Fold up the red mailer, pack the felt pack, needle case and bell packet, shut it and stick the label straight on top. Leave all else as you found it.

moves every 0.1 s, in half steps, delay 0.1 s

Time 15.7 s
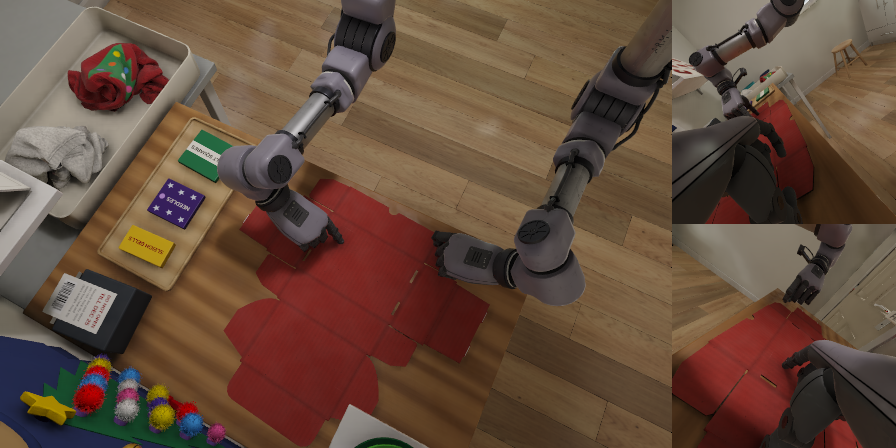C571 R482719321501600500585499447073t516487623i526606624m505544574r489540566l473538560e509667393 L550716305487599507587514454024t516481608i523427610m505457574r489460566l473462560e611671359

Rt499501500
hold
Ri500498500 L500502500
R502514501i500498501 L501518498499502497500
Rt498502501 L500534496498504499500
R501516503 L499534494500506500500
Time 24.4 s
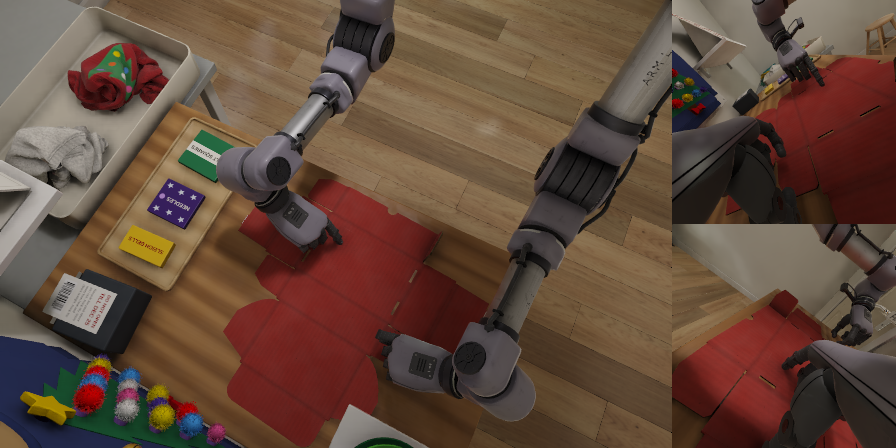C571 R482719321501600500585499448071t515487622i526604625m505544574r489540566l473538560e508666393 L524717261487599505593514466024t515481609i523427610m505457574r489460566l473462560e584656319

L500536504500498500500
L498524503
L497514505
L493510507
L489508510
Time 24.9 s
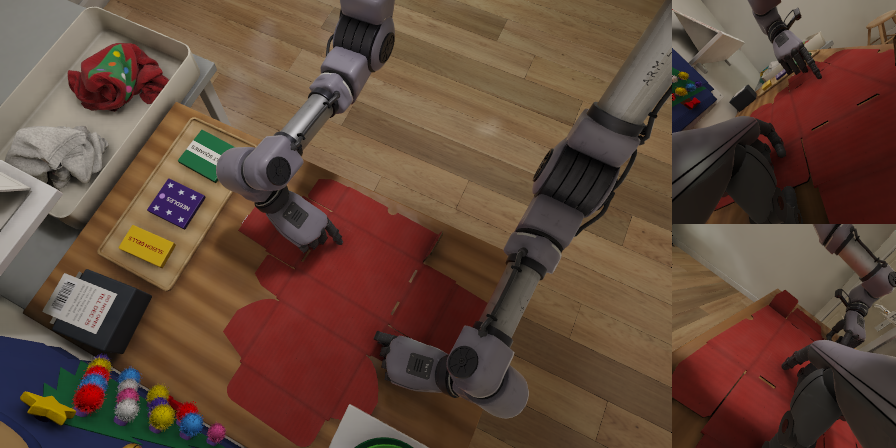C571 R482719321501600500585499448071t515487622i526603625m505544574r489540566l473538560e508666393 L523722261487599505593514467024t516481608i523427610m505457574r489460566l473462560e582655318

L488506511
L493500512504500512500
L494490510509500524500t500497501
L496482510511500528500
L495472508510500525500t501495500
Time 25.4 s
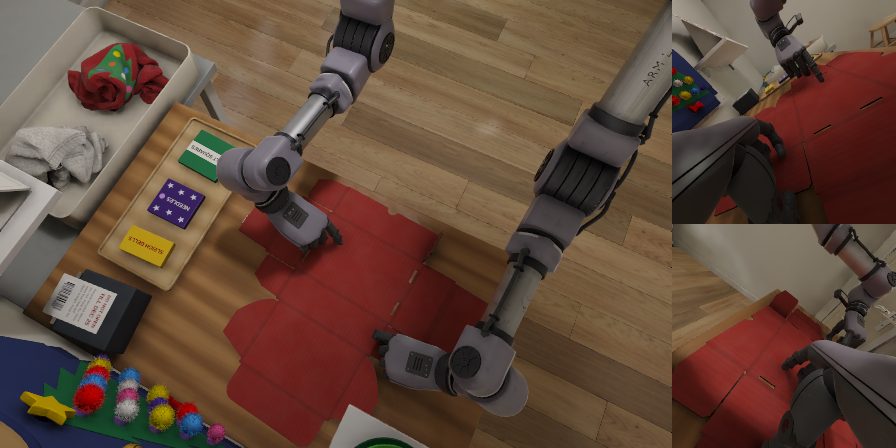C571 R482719321501600500585499448071t515487622i526603625m505544574r489540566l473538560e508666393 L522721262481598506592520467027t514484609i523427610m505457574r489460566l473462560e584655318

L489466510508500521500t502493499
L483464516507500519500t503492498
L476464520507500516500t504491498
Rt499505501 L471466524507498516500t504490498
L462474528508494517500t505490498
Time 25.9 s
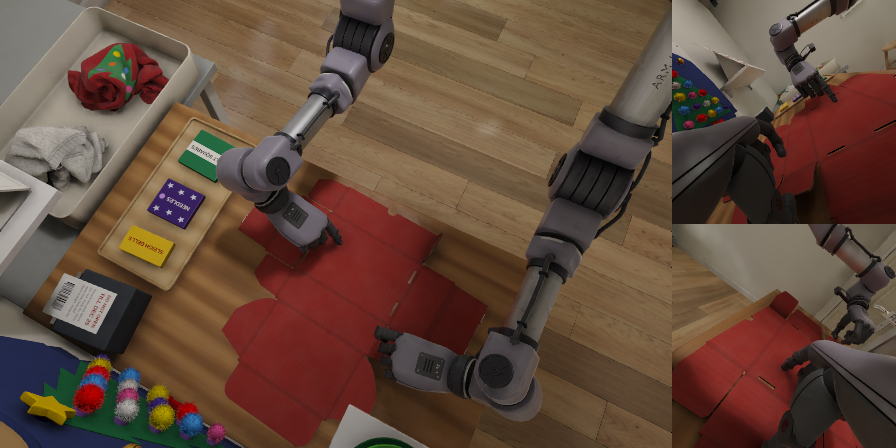C571 R482719320502600499585498447071t516487622i526602625m505544574r489540566l473538560e508666393 L520712263465593512587537469028t513485609i523427610m505457574r489460566l473462560e589656318

L457484532507490519500t504490499
L452502536507486516500t504492500
Rt498505501 L453520537504484512500
L453526534504482512500t500504503
L449516529503480511500t500504502
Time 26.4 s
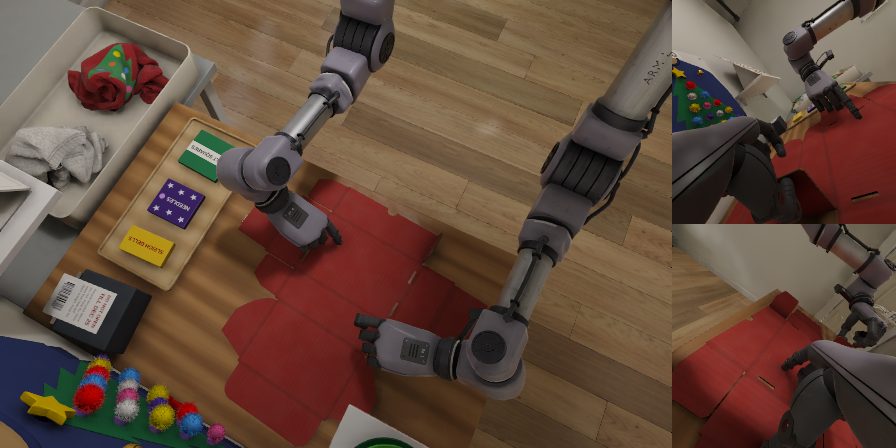C571 R482719320501600500585499447070t516488622i526602625m505544574r489540566l473538560e508666393 L509708269453588512585548478016t518473607i523427610m505457574r489460566l473462560e588660325

L453524527500482507500t499505502
L458536526501484503500t499505501
L472536518500490500500t498504501
L486528510500494500500t498503501
L495514504t499502500
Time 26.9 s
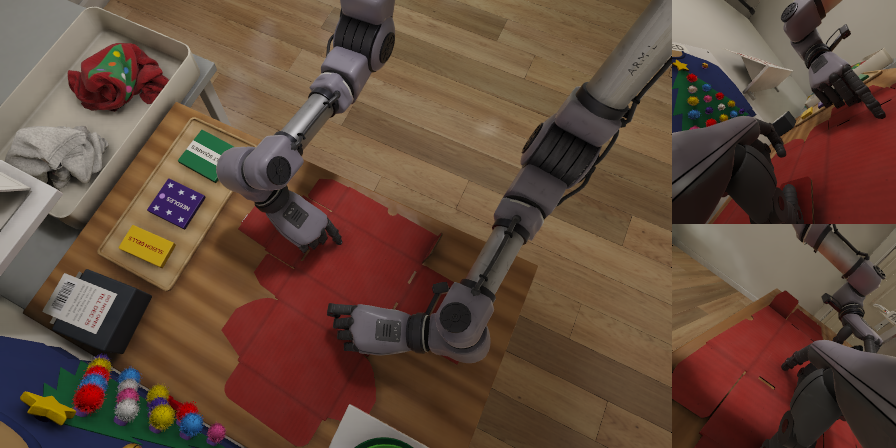C571 R482719321501600500585499447069t515489622i526602625m505544574r489540566l473538560e508666393 L498715275448585506584553491023t517479609i523427610m505457574r489460566l473462560e583662333

L502502501
L514478497499504497500t499501499
L528448489500510493500
L545432476498518487500
L560438471496522483500
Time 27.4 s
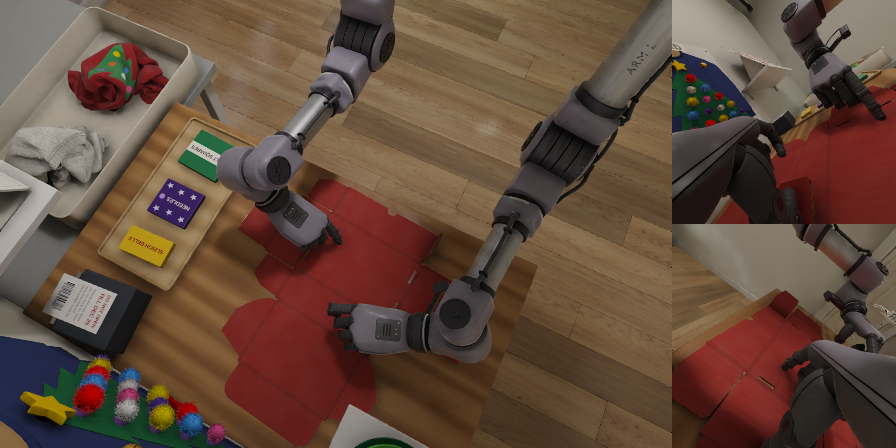C571 R482719321501600500585499447069t515489622i526602625m505544574r489540566l473538560e508666393 L500711274450586507586550489025t515481608i523427610m505457574r489460566l473462560e583663333

L576464479495520481500t500499500
L588492495495516481500
Rt498504501 L598510516497514479500
L601514527495512481500
L601518530495514481500
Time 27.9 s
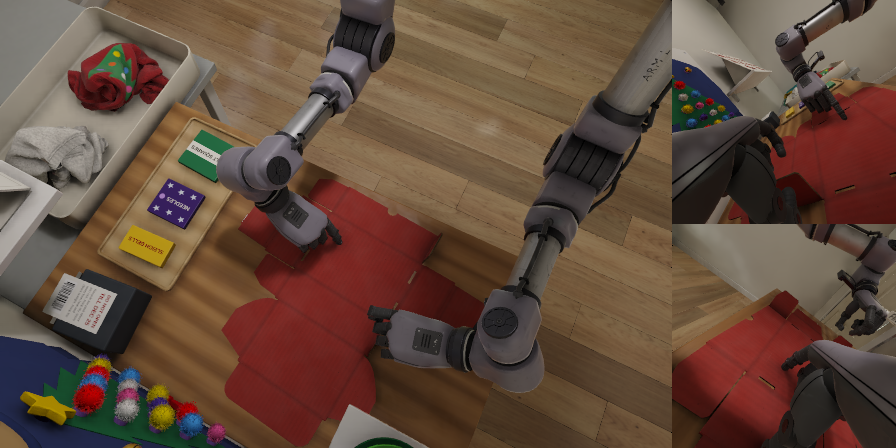C571 R482719321501600500585499447069t515489622i526602625m505544574r489540566l473538560e508666393 L520704271466594509590535473024t515481608i523427610m505457574r489460566l473462560e593663329

L602522526495516481500
L594528516495518485500
L593538513495522485500
L591546509497522486500
L583548507496520488500
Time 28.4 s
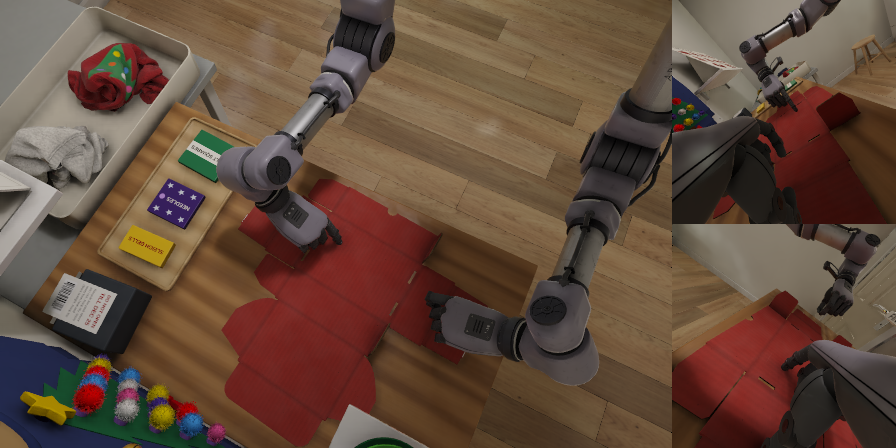C571 R482719321501600500585499447069t515489623i526602625m505544574r489540566l473538560e508666393 L546711276482598508589520458024t515480608i523427610m505457574r489460566l473462560e608666332

L555534506497514493500
hold
hold
L500500500
hold
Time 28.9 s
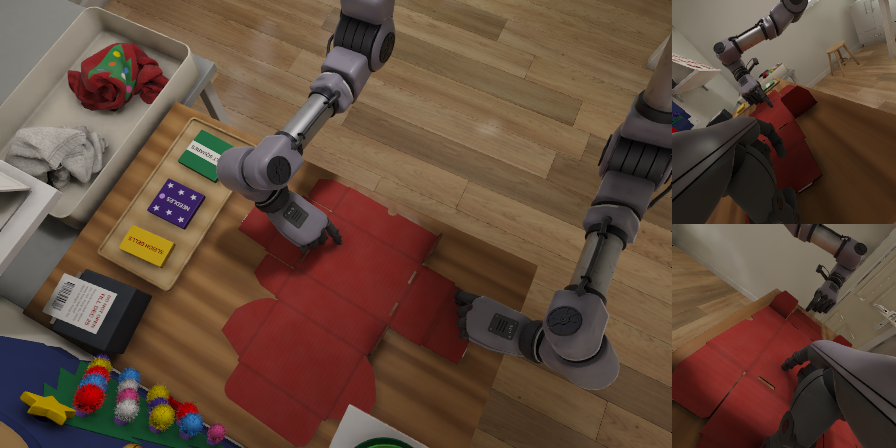C571 R482719321501600500585499447069t515489623i526602625m505544574r489540566l473538560e508666393 L558717277487599507585515449024t515480608i523427610m505457574r489460566l473462560e614665331

hold
L500500500
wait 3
Rt499503500
hold
hold
Rt499504501
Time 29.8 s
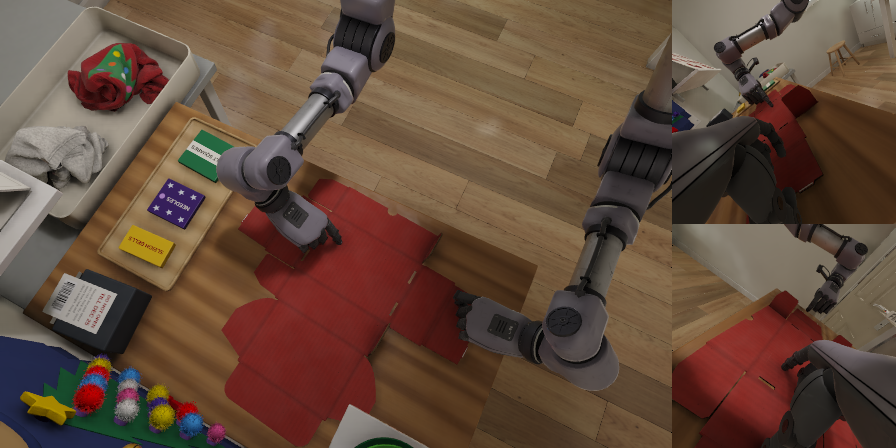C571 R482719321501600500585499447069t515489622i526602625m505544574r489540566l473538560e508666393 L558717276487599507585514449024t515480608i523427610m505457574r489460566l473462560e614665331

L502500501
Rt499505501
hold
Rt499505501
Rt499504501
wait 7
Rt499503500
hold
hold
hold
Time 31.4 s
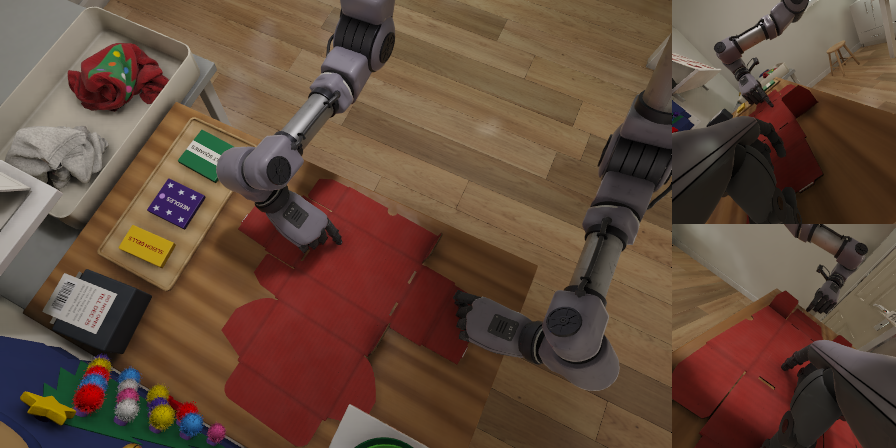C571 R482719321501600500585499447069t515489622i526602625m505544574r489540566l473538560e508666393 L558717276487599507585514449024t515480608i523427610m505457574r489460566l473462560e614665331

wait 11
Rt500504501
hold
hold
L502504501
L500518500
L497532498
L496532500501502498500
L494524501
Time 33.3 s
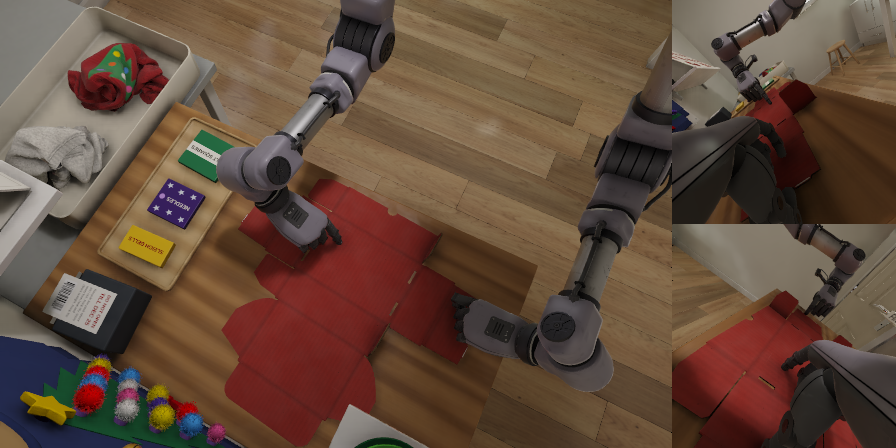C571 R482719321501600500585499447069t515489623i526602625m505544574r489540566l473538560e508666393 L557721276487599507585515449024t515480608i523427610m505457574r489460566l473462560e612665330

L492512505
L489508510
Rt499504501 L488508511
L488506511501500503500
L494498510507500511500t499499502
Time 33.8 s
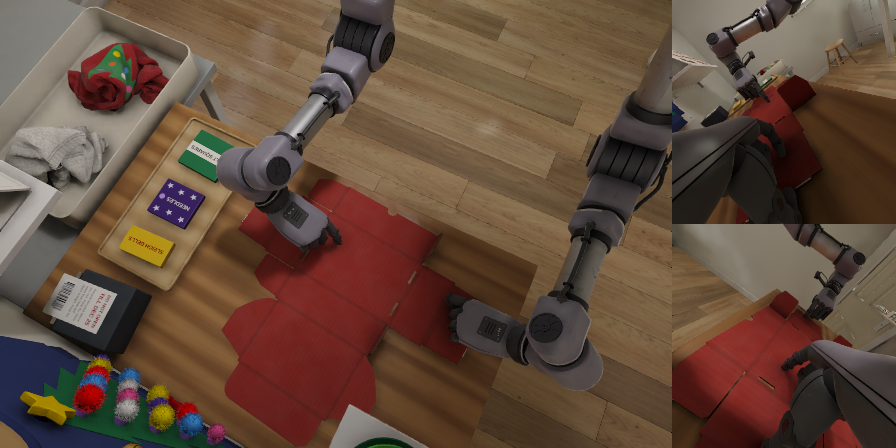C571 R482719320501600500585499447069t515488622i526602625m505544574r489540566l473538560e508666393 L555723276489599507585513448025t516481607i523427610m505457574r489460566l473462560e609665331

L495490508512500522500
L496482507515500526500
L494474506515500526500t500496500
L489468510512500522500t500494499
L483464513512500519500t501492498
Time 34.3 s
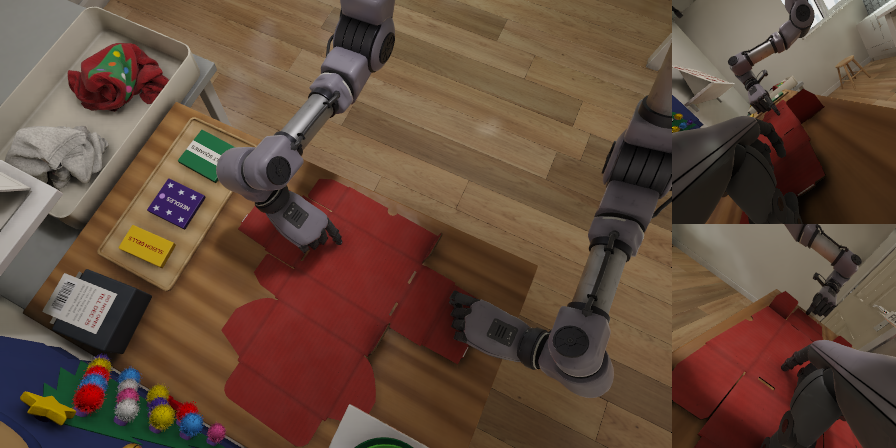C571 R482719320501600499585498447069t515488623i525601626m505544574r489540566l473538560e508666393 L554718277473595516581532451029t515486611i523427610m505457574r489460566l473462560e614664328

L475464517510500518500t501491497
L471466520509502515500t501489497
L465472526509502512500t501488497
L465476526506500509500t501489498
L462482528506500509500t501489499
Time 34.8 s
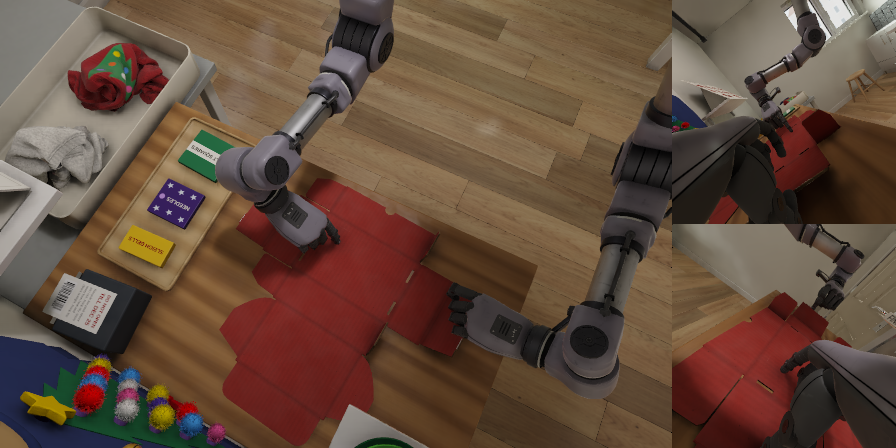C571 R482719320502600499585497447066t515489623i525597627m505544574r489540566l473538560e507666393 L549707280463590522577543453024t516481607i523427610m505457574r489460566l473462560e617663327

L462486531505500508500
L466480528505500508500t500497501
L470470526t500501502
L468460525504500505500t500502502
Rt501502500 L463458526504500505500t500504502
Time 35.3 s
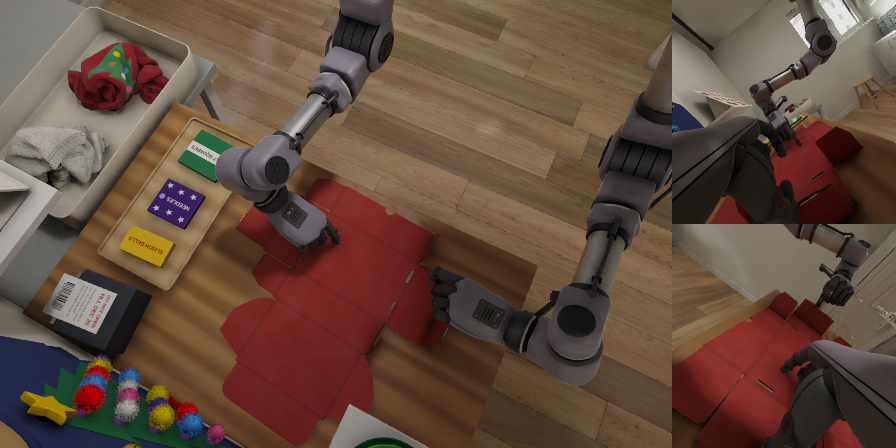C571 R482719320502600499585498447066t514490623i525598626m505544574r489540566l473538560e508666393 L541701286459588525575548454017t516474607i523427610m505457574r489460566l473462560e614665331

L457462527t500506501
L464470525500500500500
L499474506497500493500
L538476481492500486500t500502500
L559478466488500481500
